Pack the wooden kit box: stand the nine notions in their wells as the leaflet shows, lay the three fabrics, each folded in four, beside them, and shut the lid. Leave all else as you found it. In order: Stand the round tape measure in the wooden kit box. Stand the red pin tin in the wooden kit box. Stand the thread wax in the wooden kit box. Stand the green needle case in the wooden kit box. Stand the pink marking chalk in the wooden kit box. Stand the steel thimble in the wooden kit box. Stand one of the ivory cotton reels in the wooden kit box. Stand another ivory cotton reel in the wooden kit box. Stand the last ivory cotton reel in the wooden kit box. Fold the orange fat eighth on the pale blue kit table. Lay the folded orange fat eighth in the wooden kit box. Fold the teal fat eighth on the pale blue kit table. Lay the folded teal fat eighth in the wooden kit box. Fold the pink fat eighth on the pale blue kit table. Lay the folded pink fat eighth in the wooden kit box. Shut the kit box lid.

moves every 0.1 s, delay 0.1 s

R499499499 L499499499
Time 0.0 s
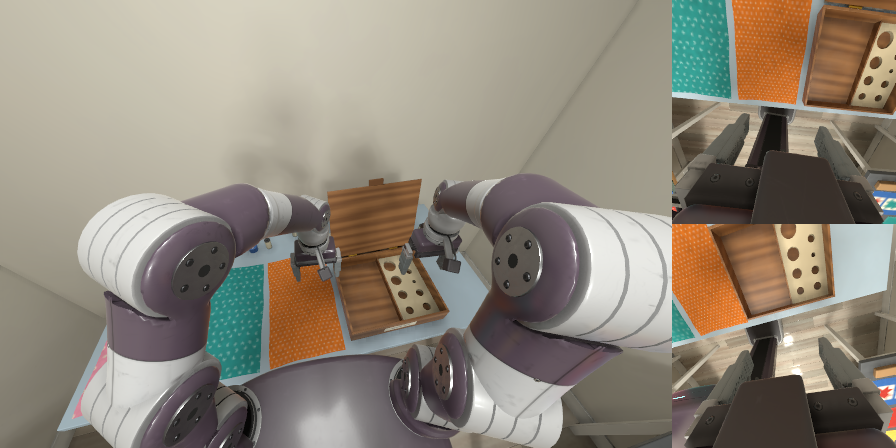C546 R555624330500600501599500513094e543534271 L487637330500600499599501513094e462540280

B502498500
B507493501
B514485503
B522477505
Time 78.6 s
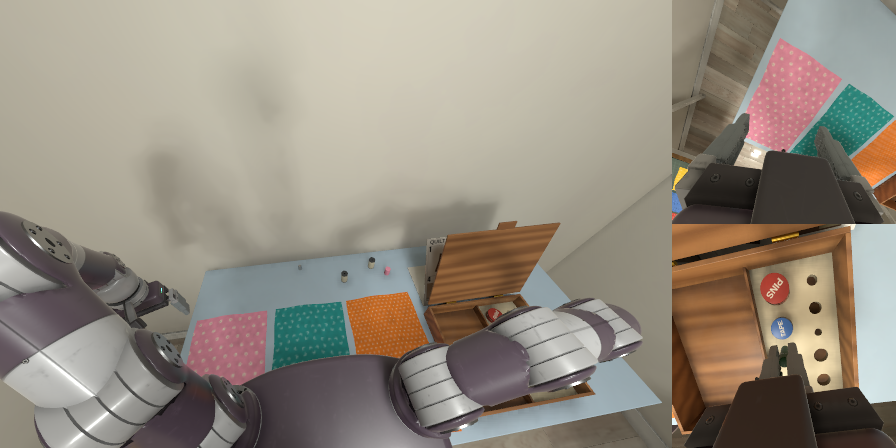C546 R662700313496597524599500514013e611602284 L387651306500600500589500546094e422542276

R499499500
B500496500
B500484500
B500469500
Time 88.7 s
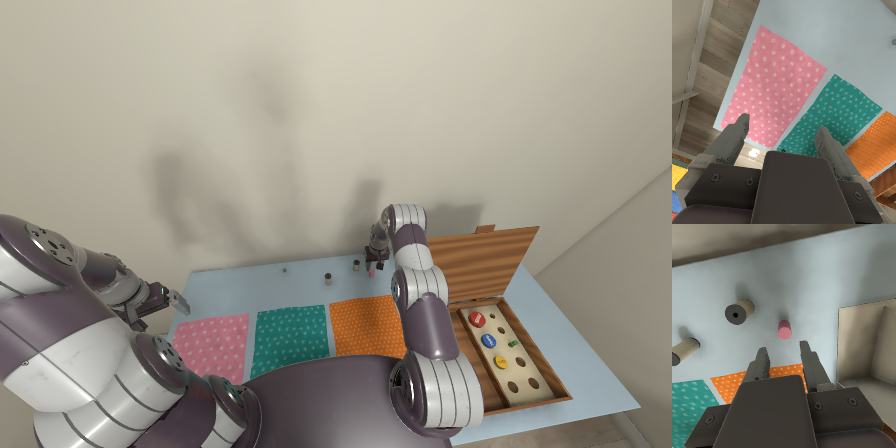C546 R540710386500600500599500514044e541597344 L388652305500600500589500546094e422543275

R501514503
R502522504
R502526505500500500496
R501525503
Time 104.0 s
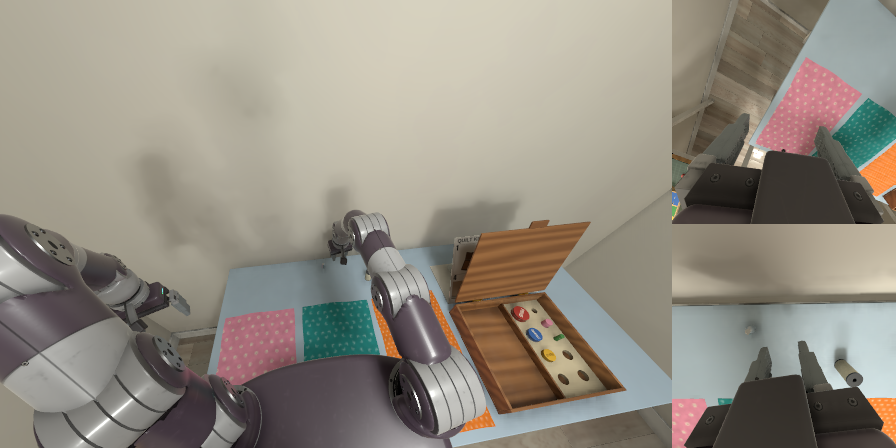C546 R502708398495598517596500530040e521603341 L388652305501600500589500546094e424543275

B501540500
B501528500
B500516500
hold
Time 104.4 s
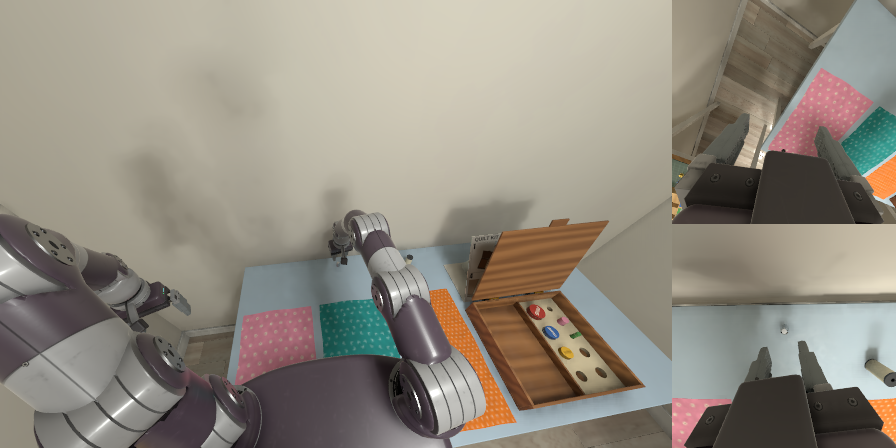C546 R503708399495598517596500529040e522603341 L389652306501600500589499546094e425543275

hold
hold
hold
hold
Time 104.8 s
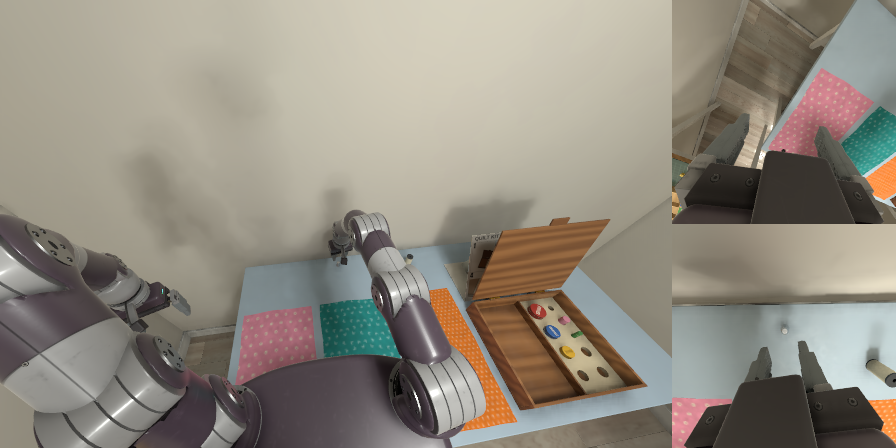C546 R502708398495598517596500530040e519603341 L388652305500600500589500546094e422543275

hold
hold
hold
hold
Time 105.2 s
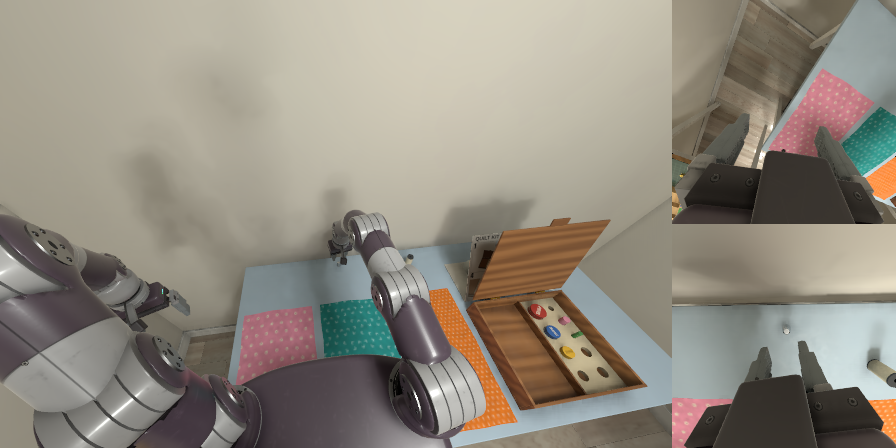C546 R502708398495598517596500530040e520603341 L388652305500600500589500546094e423543275

hold
R501507502501502500500
R501517505501503500500
R501527507501505501500
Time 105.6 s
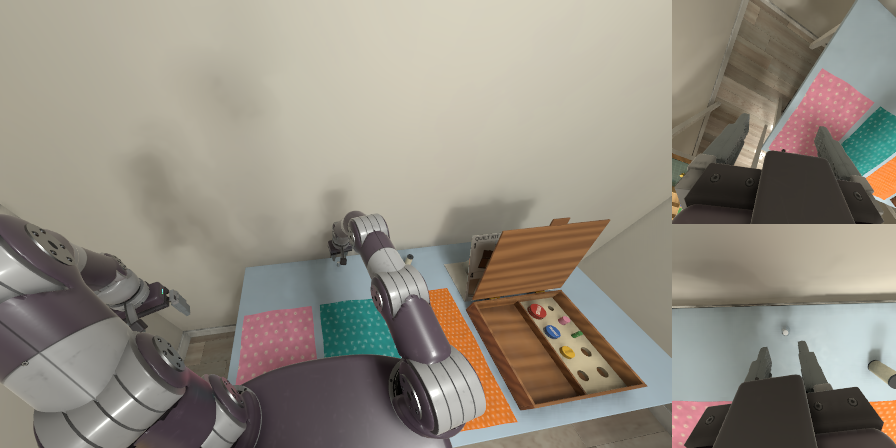C546 R502712400495598517596500527040e520607342 L388652305500600500589500546094e423543275

R501532509502506501496
R501532507502505500500
R501527504502503500496
R501518501
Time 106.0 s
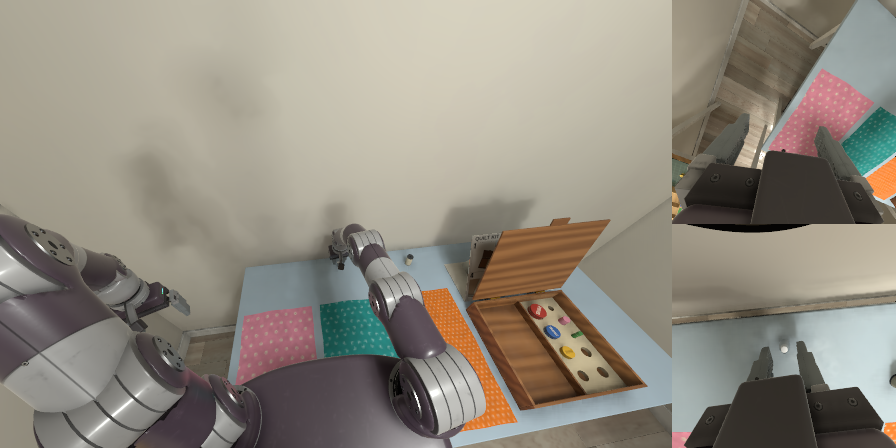C546 R502725403496598519598500521032e520623341 L388652305500600500589500546094e423543275

R501512499
R500506499
hold
hold
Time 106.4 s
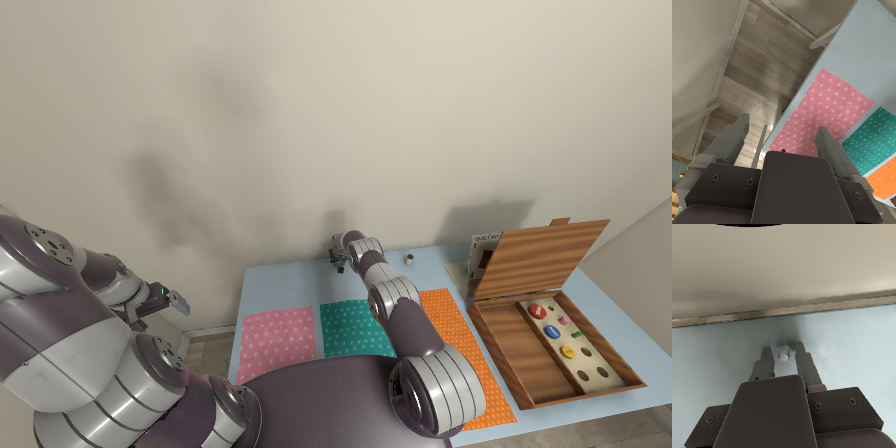C546 R502727403496598520598500521032e520627341 L388652305500600500589500546094e423543275

R501499499500500500496
hold
R501499499500500500496
hold
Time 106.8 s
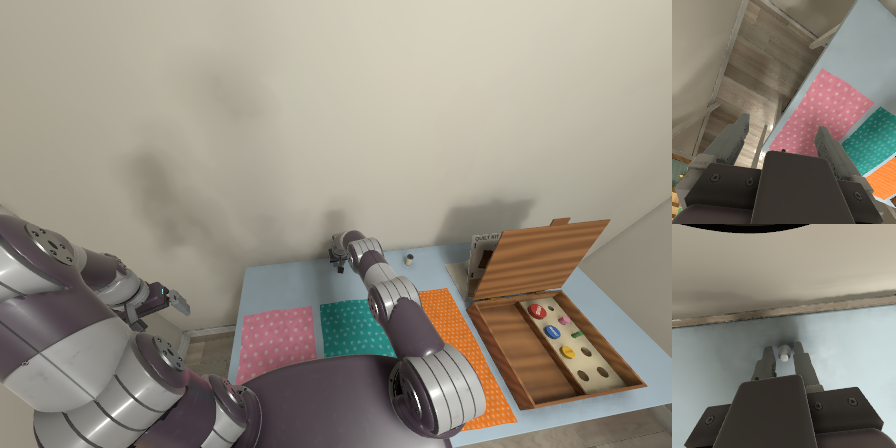C546 R502727403496598519598500521024e520627340 L388652305500600500589500546094e423543275

R501499499500500500496
hold
R501499499500500500496
hold
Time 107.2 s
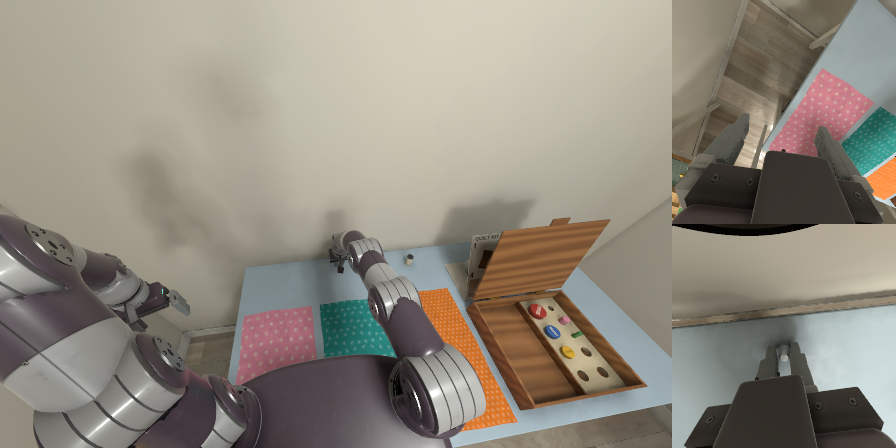C546 R502727403496598519598500521017e520627340 L388652305500600500589500546094e423543275

R501499499500500501496
hold
hold
hold
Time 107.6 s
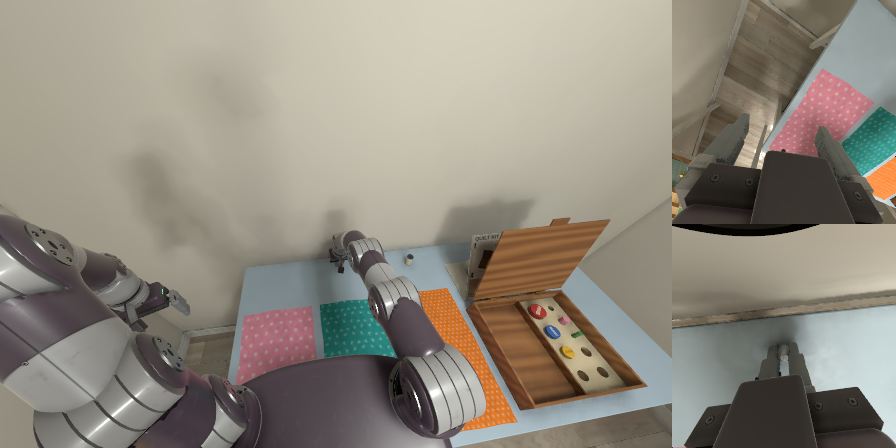C546 R502727403495598519598501521016e520627341 L388652305500600500589500546094e423543275

R501487498
R501474495
R503461491
R508456486
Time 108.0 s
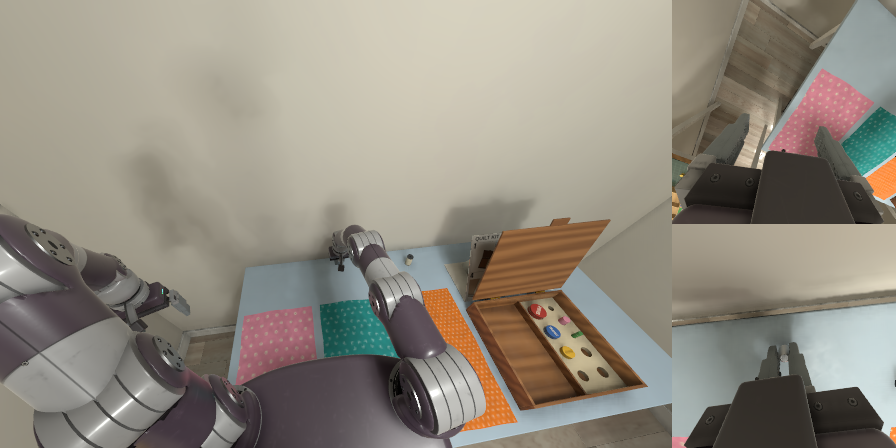C546 R503716400495598520598501521016e520615341 L388652305500600500589500546094e423543275

R522460482498500499500
R535471477496501499500
R545483475495502499500
R549490474496502499500
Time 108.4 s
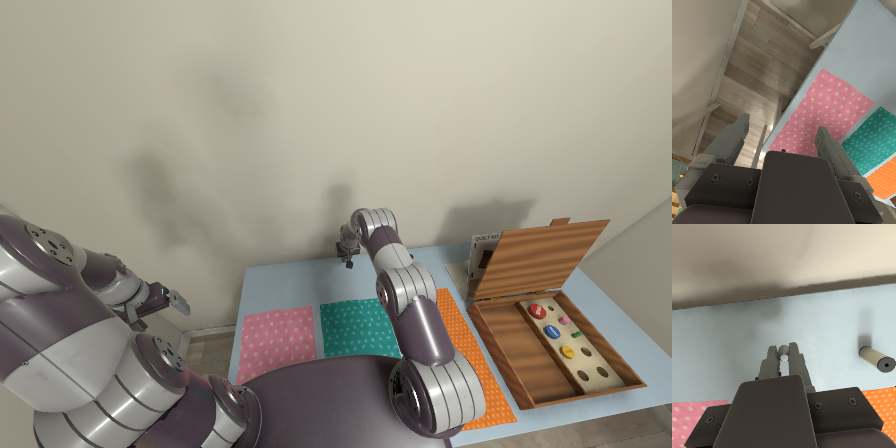C546 R515706393496598517598500520016e527596341 L388652305500600500589500546094e423543275

R550494474496502499500
R551495473496501499500
R551495474496501499500
R550495474496502499500
